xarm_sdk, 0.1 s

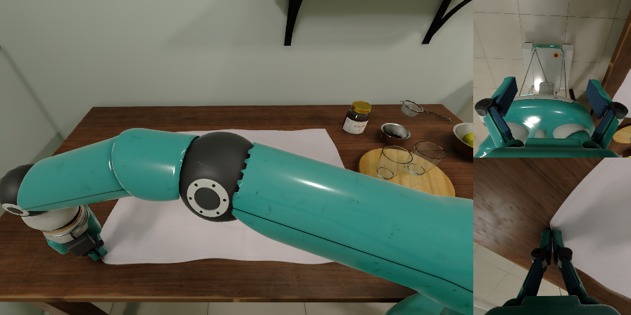R 664 -357 16, 6 -7 -100, -75 -66 0, 2. L 437 -36 232, 0 0 -100, 0 -100 0, 96. Camera 357 -134 506, 1 -72 -69, -100 0 -1
right.set_servo_cartesian([664.0, -357.0, 16.0, 179.9, -5.2, -48.4])
right.set_gripper_position(16)
left.set_servo_cartesian([437.2, -35.7, 231.5, 180.0, 0.1, 0.0])
left.set_gripper_position(850)

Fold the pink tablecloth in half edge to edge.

right.set_servo_cartesian([662.5, -357.9, 13.5, 179.9, -5.0, -48.3])
right.set_gripper_position(37)
left.set_servo_cartesian([437.7, -36.0, 231.5, 180.0, 0.0, 0.0])
